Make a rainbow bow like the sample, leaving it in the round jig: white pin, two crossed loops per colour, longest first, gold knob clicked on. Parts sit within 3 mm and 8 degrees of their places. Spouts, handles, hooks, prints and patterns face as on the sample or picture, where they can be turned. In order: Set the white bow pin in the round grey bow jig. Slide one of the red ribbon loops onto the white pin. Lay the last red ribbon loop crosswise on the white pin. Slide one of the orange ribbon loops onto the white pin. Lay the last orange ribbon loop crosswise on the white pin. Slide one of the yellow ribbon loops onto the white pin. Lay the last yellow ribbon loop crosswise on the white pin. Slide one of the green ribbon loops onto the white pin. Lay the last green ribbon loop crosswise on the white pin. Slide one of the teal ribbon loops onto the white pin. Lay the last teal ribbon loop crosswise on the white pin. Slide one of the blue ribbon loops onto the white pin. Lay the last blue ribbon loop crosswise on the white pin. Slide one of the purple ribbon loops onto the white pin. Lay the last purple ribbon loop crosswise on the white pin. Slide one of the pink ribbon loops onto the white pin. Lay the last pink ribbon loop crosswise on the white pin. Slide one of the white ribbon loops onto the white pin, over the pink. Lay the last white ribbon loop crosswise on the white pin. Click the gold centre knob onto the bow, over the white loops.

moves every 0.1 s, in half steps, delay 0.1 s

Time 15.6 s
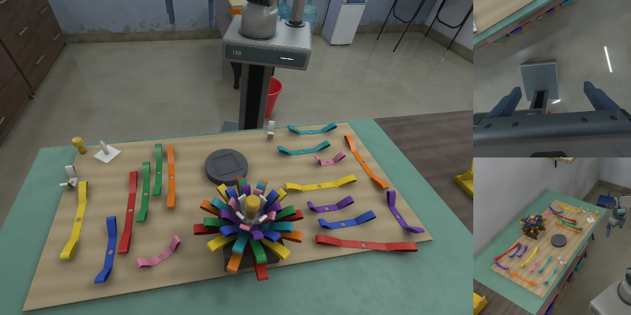C547 R467573450500600500402500518110e516467508

hold
B502500495
B506500482
B512500463
R498500499 B518499446
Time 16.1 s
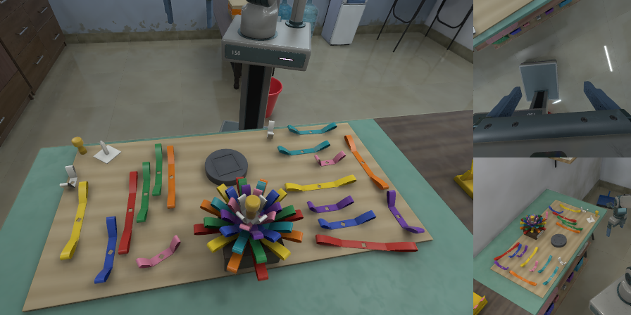C547 R465573451500600500402500520110e515467507

B522499436
B524499432
R498500501 B523499433
B521499438
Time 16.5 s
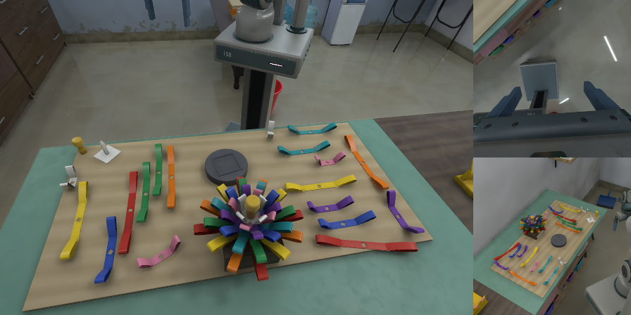C547 R448573455500600500407500538110e508467501

B517499450
R502500501 B511499467
R502500499 B505500486
B508500503
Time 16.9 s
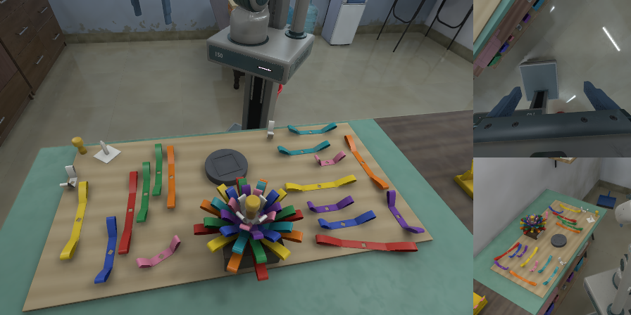C547 R436573460500600500414500550110e501467497

B520500514
R499502496 B536500521
B549501526
R499500496 B557501529
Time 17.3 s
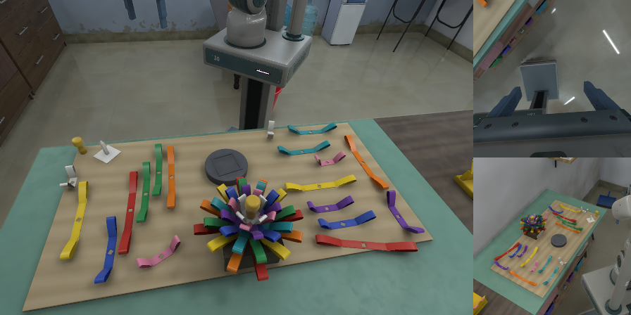C547 R434573448500600500412500547110e498467490

B559501530
B555501528
B547501525
B534501518
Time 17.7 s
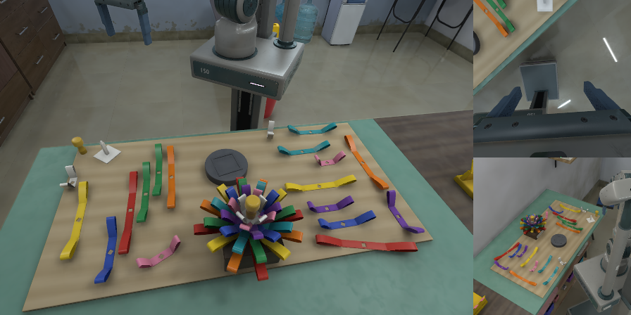C547 R429573418500600501408500539110e490467466

B519500509
hold
hold
hold
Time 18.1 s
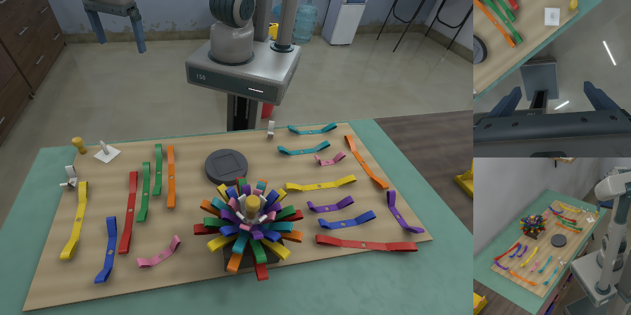C547 R428573410500600501407500536110e487467457

hold
hold
hold
hold
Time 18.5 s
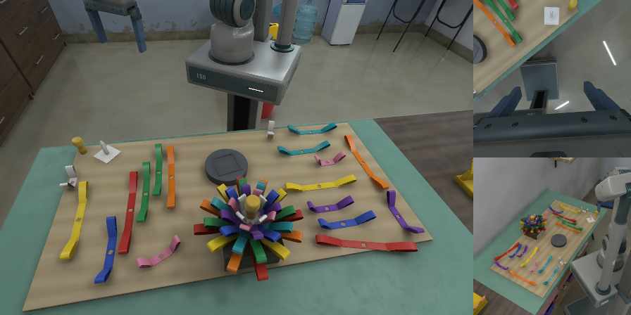C547 R428573411500600500407500537110e487467457

hold
R493514488500502500500
R487530473500504500500
R478550456500504500500
R473562446500504500500
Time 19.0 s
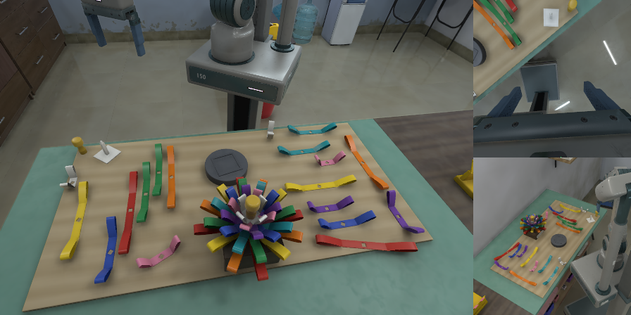C547 R427577407500600501408500538110e482469451

R471570439500506500500
R469572436500506500460
R469574438500504500460
R469574438498504501460
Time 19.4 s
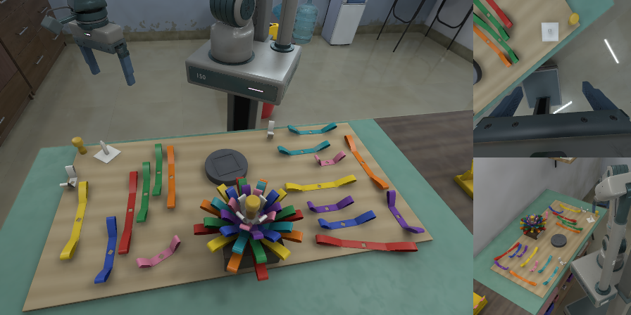C547 R420592394501600501409500542074e469476435

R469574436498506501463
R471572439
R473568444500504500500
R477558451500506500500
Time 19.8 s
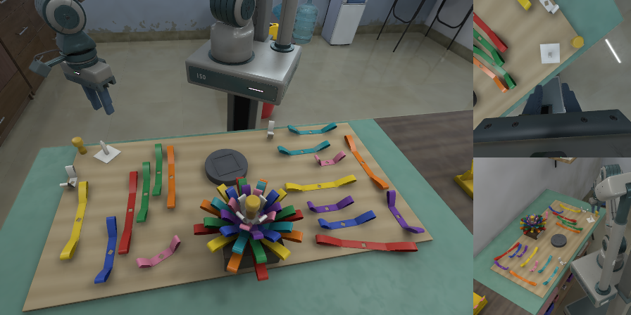C547 R414608381500600501410500544033e459488420

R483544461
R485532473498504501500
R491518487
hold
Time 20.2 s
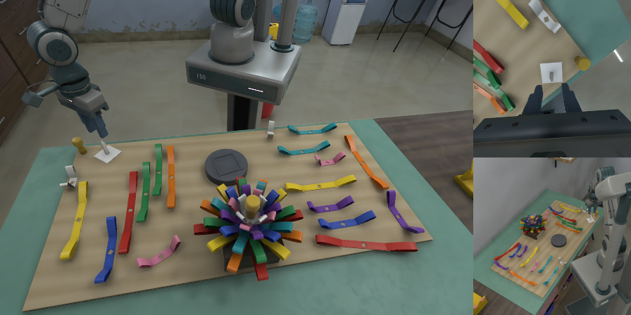C547 R410617374500600500412500548033e455494414

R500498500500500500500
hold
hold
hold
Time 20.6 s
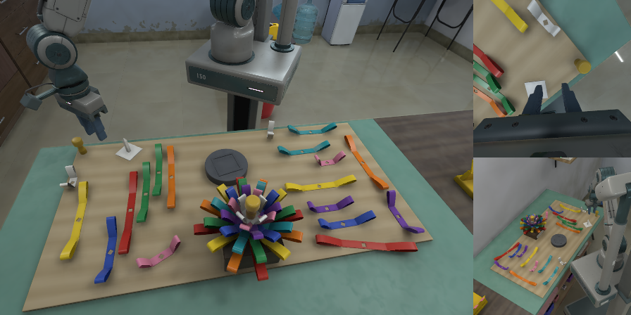C547 R410617373500600500412500548033e455494414

hold
R518500503
R535502509500498500500
R555504512500496500500
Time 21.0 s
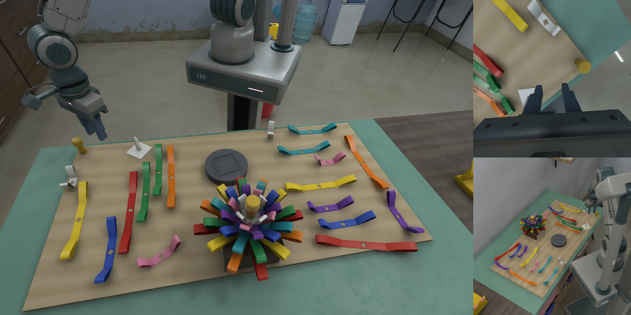C547 R412617374500600500412500548033e457493415

R565506513500496500500
R567506514500496500500
R562506515
R550506513500496500500
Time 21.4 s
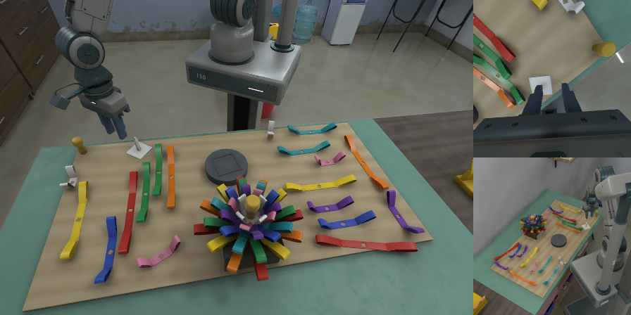C547 R426618377500600500411500545033e463489416

R535506509
R518502503
hold
R502500501
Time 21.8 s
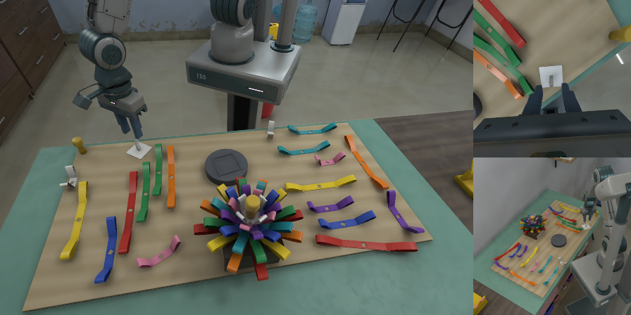C547 R432619378500600500410500544033e465487416

hold
R500504500
R500520500
R500540500
R500546500
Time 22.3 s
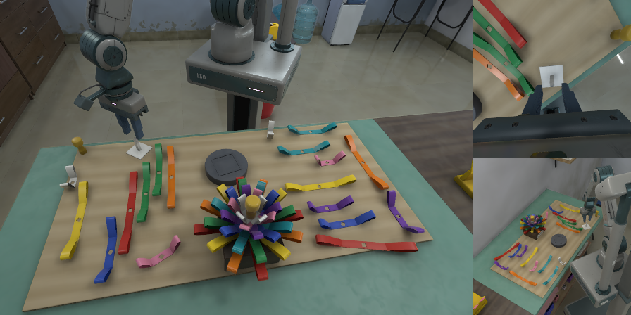C547 R432622378500600500410500544033e464490414

R501542498502498501500
R500532500
R500522500500500500500
hold
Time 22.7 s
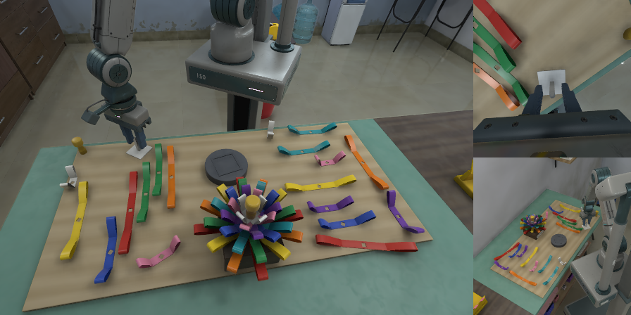C547 R432630378500600501410499543033e461494410

hold
hold
R500500500500500500467
hold
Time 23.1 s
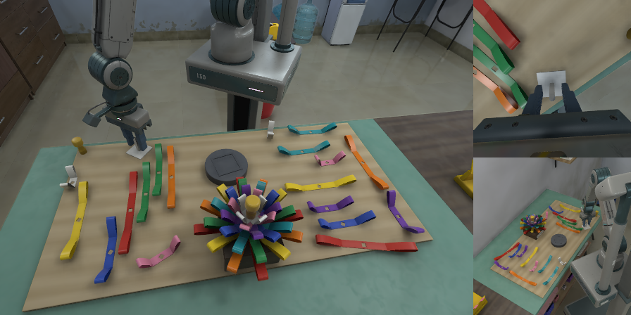C547 R432631378500600501410500543033e461494410

hold
hold
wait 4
R500478500
R504458499500498500500
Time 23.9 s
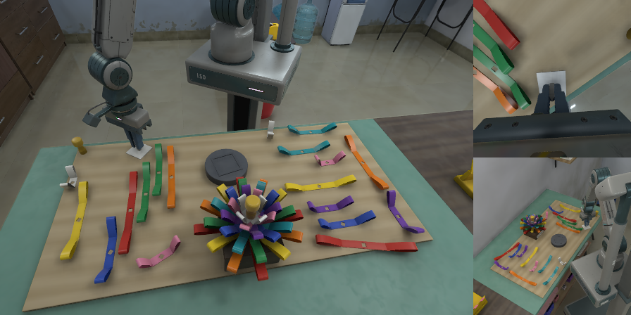C547 R432631378500600501410500543008e461495410

R529448494500490500500
R558454486500480500500
R582470479500470500500
R597486477501466498500
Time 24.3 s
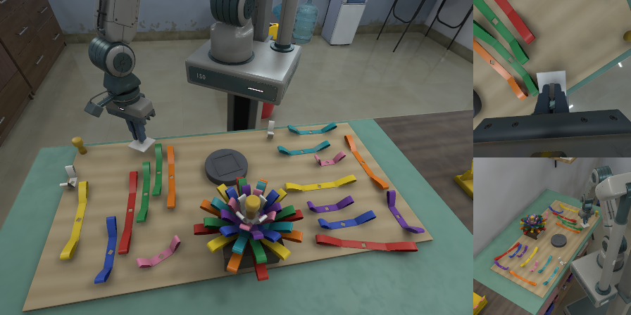C547 R438621377500600500407500537008e467488414

R602496475501466498500
R604500473500466500500
R604500475500466500500
R606502476500466500500
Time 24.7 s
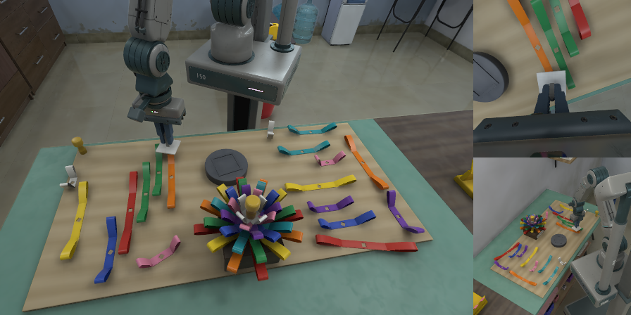C547 R459620371500600501401500512008e478485413

R604502475500466500500
R602502475501466498500
R592504478501466498500
R581506481500466500500
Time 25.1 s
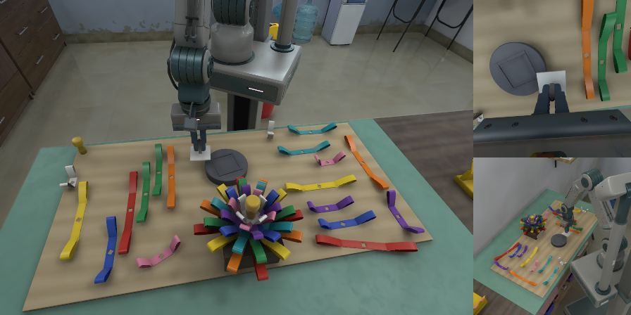C547 R481620366500600501401500487008e488485411

R563508484498466499500
R545510489498468499500
R522508496500480500500
R506502500500492500500
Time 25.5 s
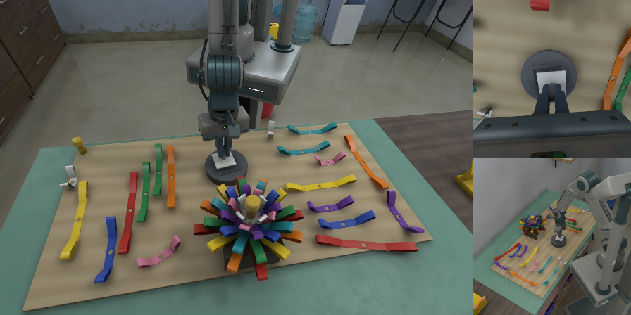C547 R496622362500600500408500461008e494487407

hold
hold
hold
hold
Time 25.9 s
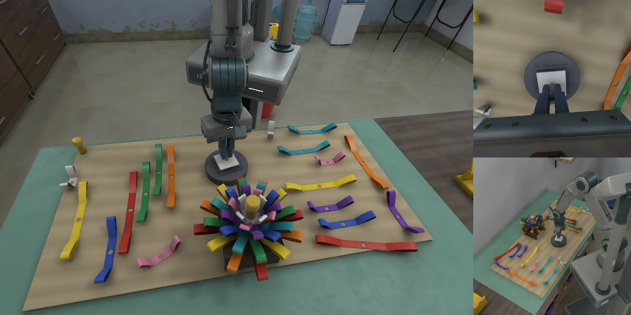C547 R496622362500600500408500460008e494487407

R501508498
R501514496
R502516499
R501512498
R500506500
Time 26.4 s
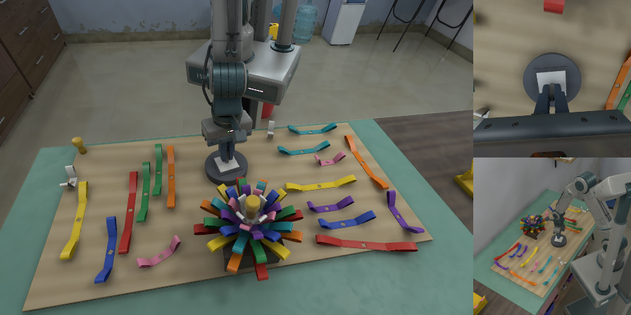C547 R496625362500600500408500460008e494489405

hold
hold
R500502500500500500511
hold
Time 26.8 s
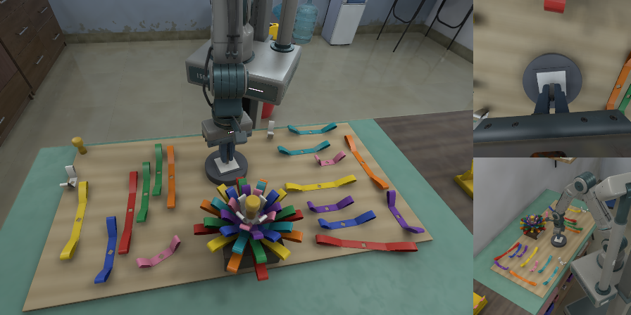C547 R496625362500600500408500460008e494489405

hold
hold
R499488502
R500468500
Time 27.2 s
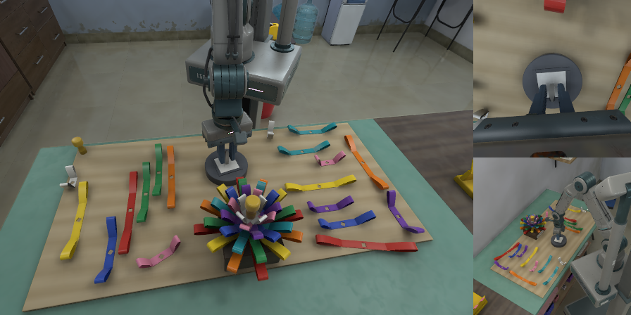C547 R496624362500600501408500460019e494489406

R508446494500496500500
R521432486500488500500
R545442470500480500500
R568470454500474500500
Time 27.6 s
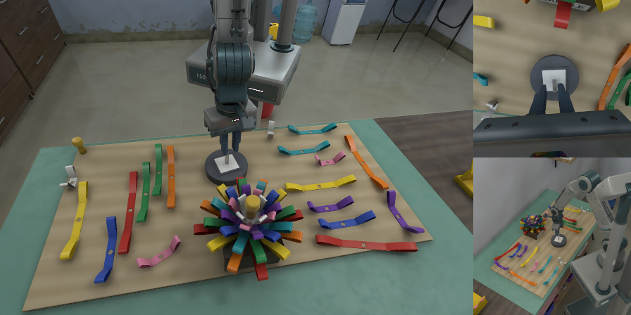C547 R501612359500600500412500453019e495483412

R584494444500470500500
R589508441500470500500
R587512441500470500500
R587514441500468500500
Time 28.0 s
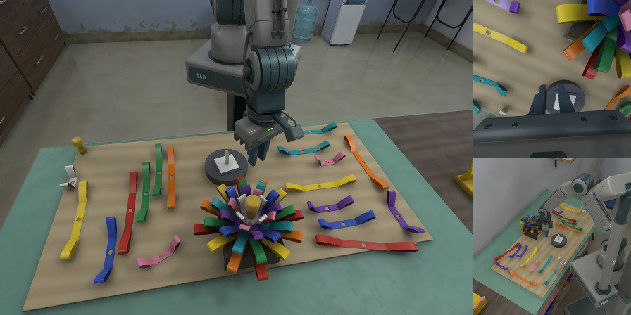C547 R519613347499600501424500435019e502489405

R587516441500468500507
R588516443501470498500
R586516443499470498500
R586516443498470499500
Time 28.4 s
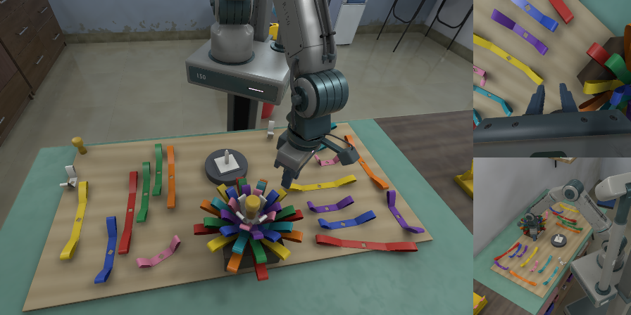C547 R535616336500600501439501421026e508497397

R587516441498470499500
R589516441500470500500
R586516443500468500500
R586516443498468499500
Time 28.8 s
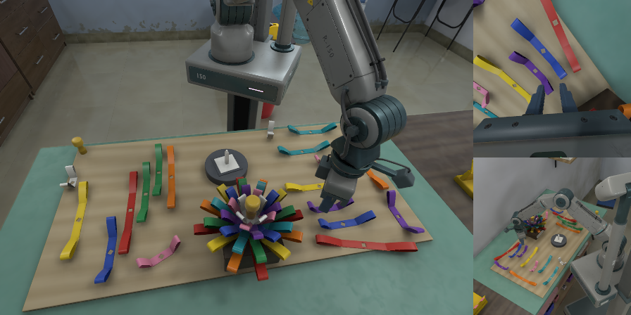C547 R554619323499600501458501409026e517510389

R581516445498470499500
R574518449498470499500
R560518460498470499500
R545516470498470499500
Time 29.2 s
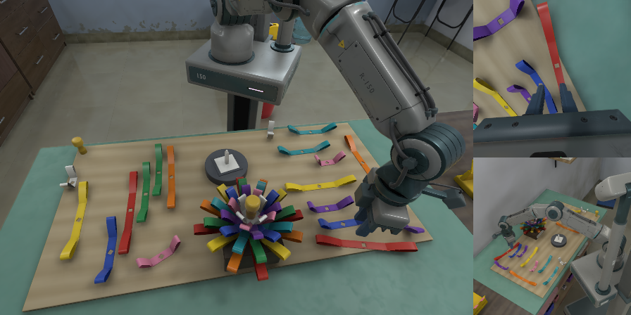C547 R571623312499600501480501402026e527529382

R527512481498476499500
hold
hold
R498498499501500498500
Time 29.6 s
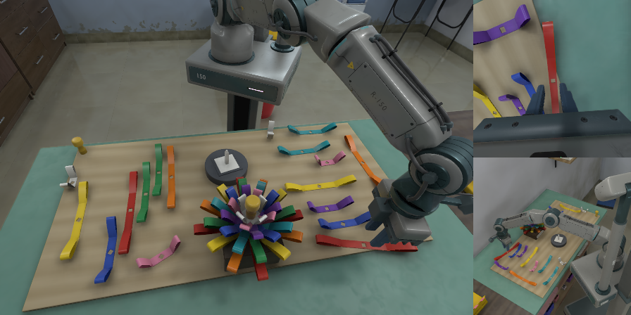C547 R575625309499600500493500400026e532539381

hold
R501500498500500500500
hold
hold
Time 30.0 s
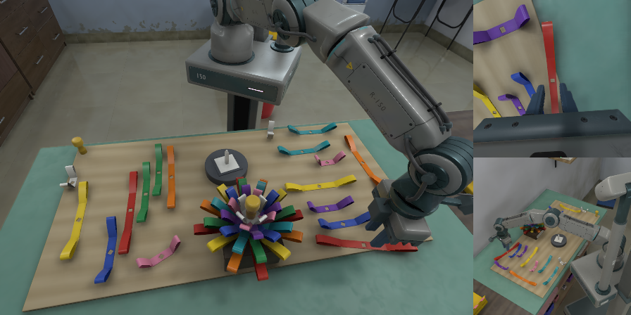C547 R576625309499600500494500400026e532540381

R498518501
R498538501
R498546499500498500500
R498538499
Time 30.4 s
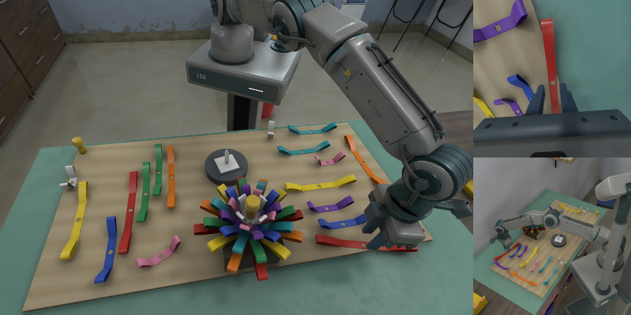C547 R575631309499600500494500400026e532543380

R500528500
R500518500
R500510500
hold
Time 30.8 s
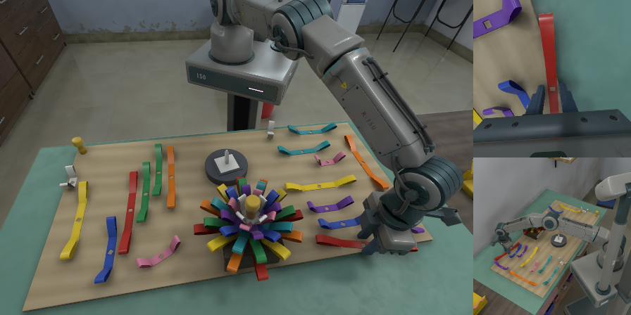C547 R575636309499600500495500400026e533546380

hold
R500500500500500500487
hold
hold
hold
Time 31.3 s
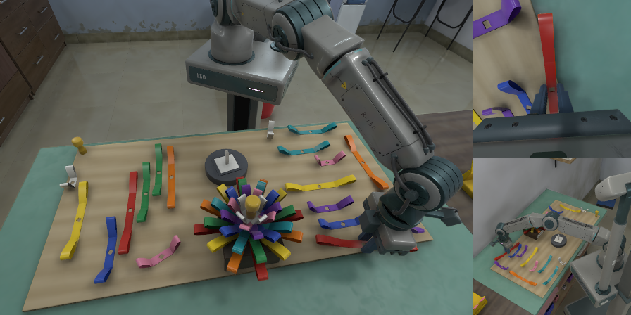C547 R575636309499600500495500400017e533546380

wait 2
R499478502
R495454503500502500500
R480434511500510500500
R461430524500518500500
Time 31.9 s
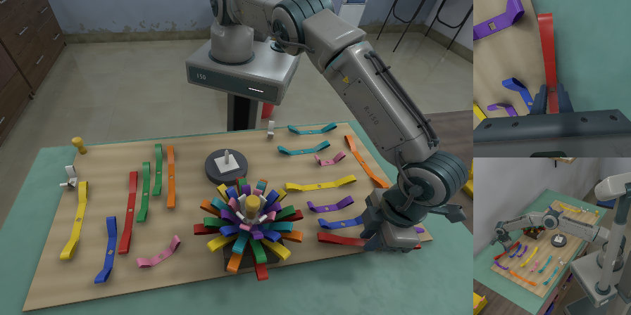C547 R575630309499600500493500400017e531538380

R440438540500526500500
R423454554502530501500
R413470559502530501500
R411476559502530501500
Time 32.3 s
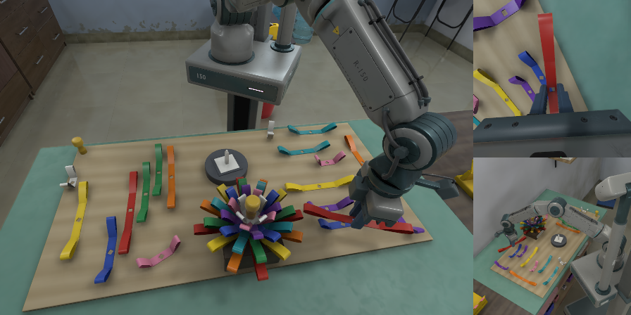C547 R564619317499600500477500403017e523521384

R410480561500530500500
R410480561500530500500
R410482561502530501500
R410482561502532501500
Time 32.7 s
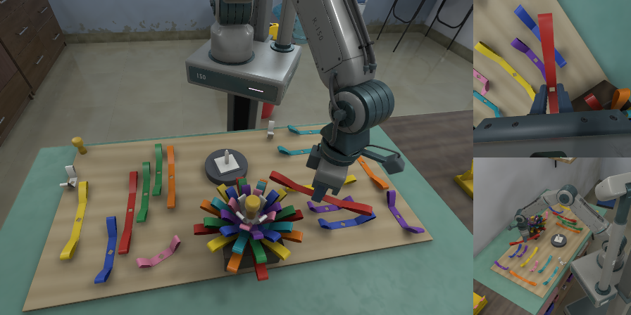C547 R545614329500600499456499410017e512503393

R410482561502530501500
R410482561502530501500
R410482561502530501500
R411484559500530500500
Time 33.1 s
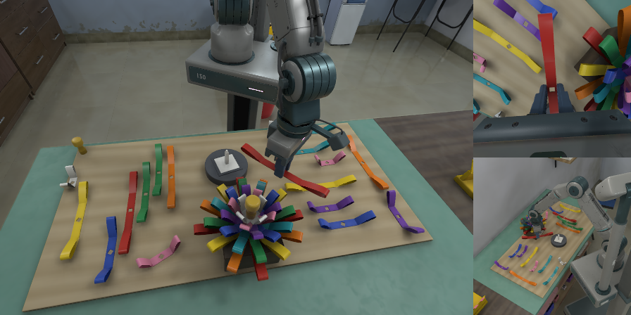C547 R523610344500600500435500424017e501489405

R411486559500530500500
R413494559500530500500
R419506555502530501500
R432520546502532501500
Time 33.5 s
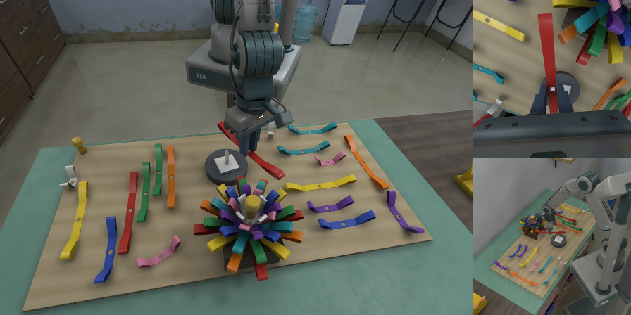C547 R507608355500600500421500439017e496483413

R455530530502532501500
R476534516500528500500
R492522506500516500500
R498508501500506500500
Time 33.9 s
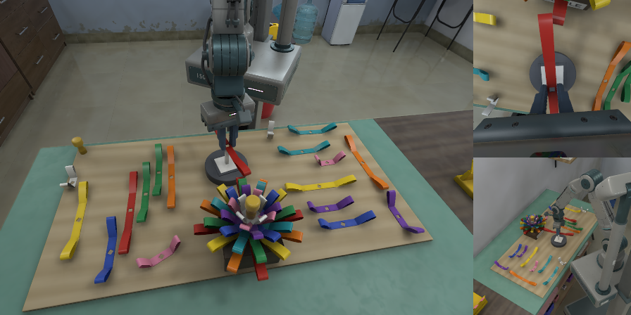C547 R496614362500600501409500459017e493483413

hold
hold
R501504498
R502510501
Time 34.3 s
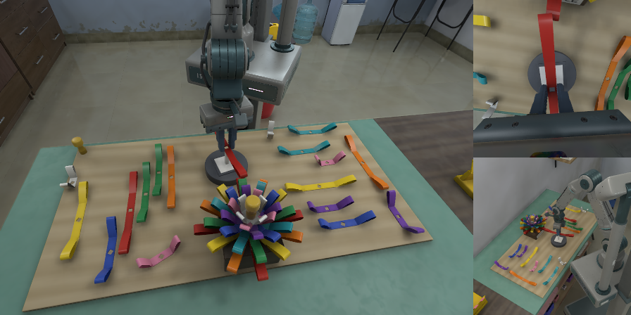C547 R496614362500600501408500460017e493483413

R500518500
R500522500
R500530500
R500538500
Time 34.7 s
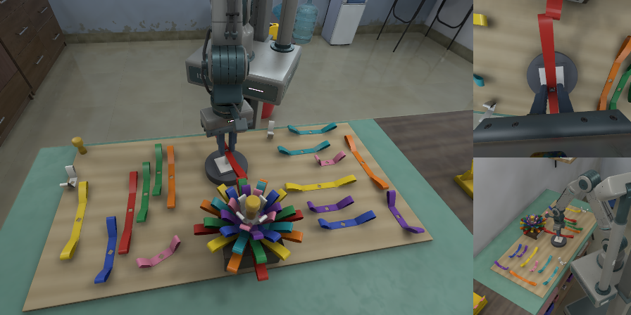C547 R496617362500600501408500460017e493485410

R500542500
R500540500
R500530500
R500520500500500500510
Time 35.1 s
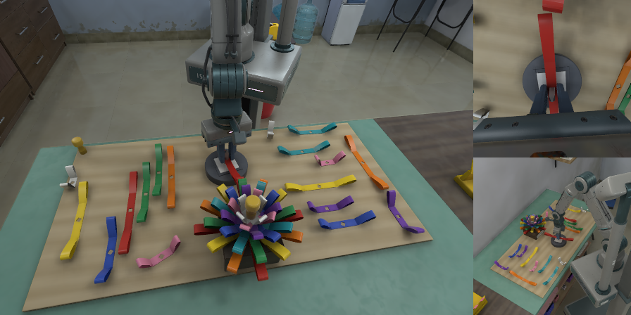C547 R496626362500600501408500460017e493489404

R500508500500500500506
hold
R500500500
hold
hold
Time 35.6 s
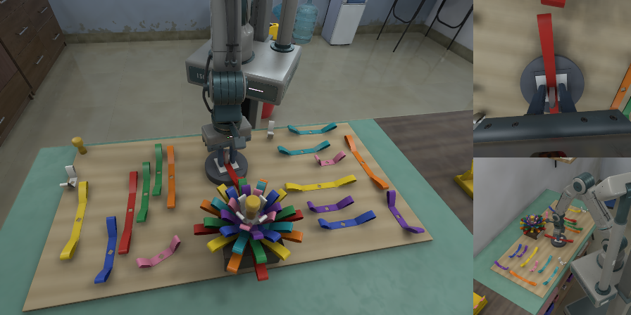C547 R496628362500600501408500460023e493491403

hold
hold
R500478500
R498456499
R496430499
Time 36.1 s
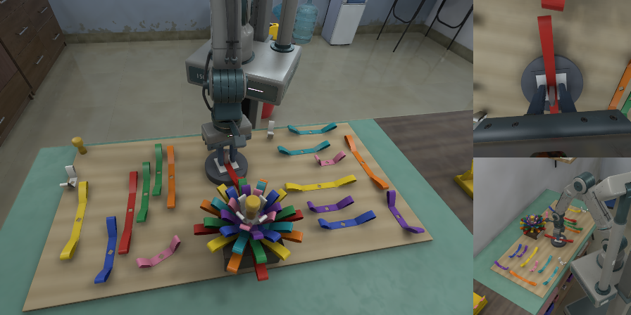C547 R496626362500600501408500460023e493490404

R487422494500502500500
R459440475500506500500e489478530
R429472458500508500500
R413498449500508500500
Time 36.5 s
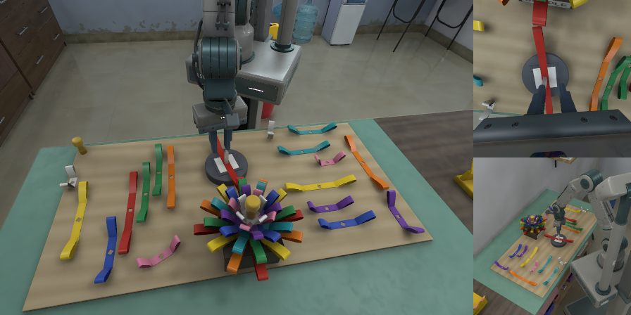C547 R488612357500600500407500463023e490484412

R411512448500510500500
R413518449500510500500
R413520449500508500500
R413522449500508500500
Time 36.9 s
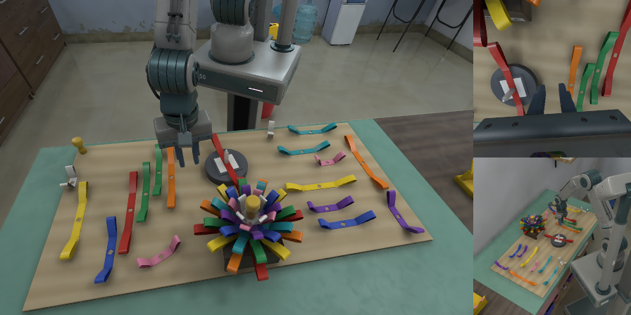C547 R472615347500600501405501469023e483489406

R413522449499510502500
R415524449499510502500
R417524450500508500500
R424522456498508499500
